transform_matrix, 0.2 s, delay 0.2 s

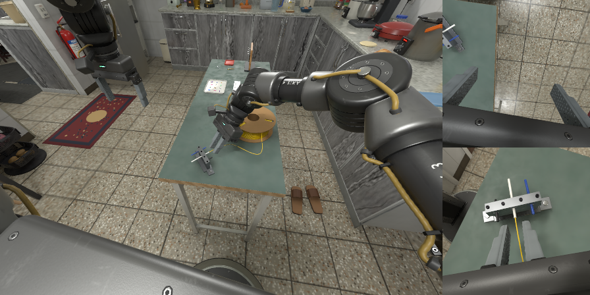R 514 146 61, -37 40 -84, 74 68 0, 20. L 482 411 246, 0 0 -100, 0 100 0, 110. Camera 126 20 525, 64 17 -75, 25 -97 0
right matrix: -0.567 0.736 -0.369 0.514 0.616 0.677 0.404 0.146 0.547 0.002 -0.837 0.061; gripper: 0.020
left matrix: -1.000 0.000 0.000 0.482 0.000 1.000 0.000 0.411 0.000 0.000 -1.000 0.246; gripper: 0.110

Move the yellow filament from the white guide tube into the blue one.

right matrix: -0.568 0.736 -0.369 0.511 0.615 0.677 0.404 0.151 0.547 0.002 -0.837 0.052; gripper: 0.014
left matrix: -1.000 0.000 0.000 0.482 0.000 1.000 0.000 0.410 0.000 0.000 -1.000 0.246
